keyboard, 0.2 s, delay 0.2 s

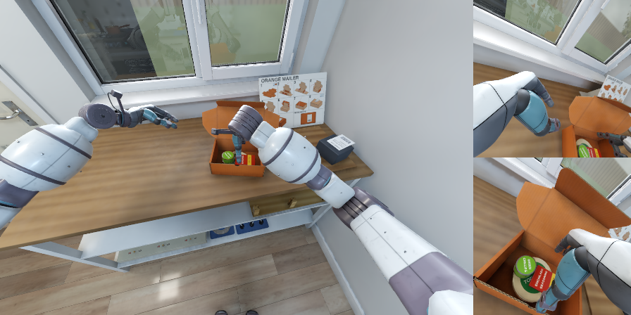R 15 508 516, 1 100 1, 7 -1 100, 85, tips 21 -13 152, 22 129 153, 8 54 93. L -279 414 580, 85 52 8, 20 -19 -96, 18, tips 21 -31 153, 23 -85 155, 8 -54 93. Base. Head 0 48. Camera 620, 0 74 67, 100 0 0

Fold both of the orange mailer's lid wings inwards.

R> d22 r6 s3 k1 q8 j2 x22 thumb 0 7 -1 index 1 -8 0 L> d21 f10 w27 k3 j1 x1 B 0 0 -0.1
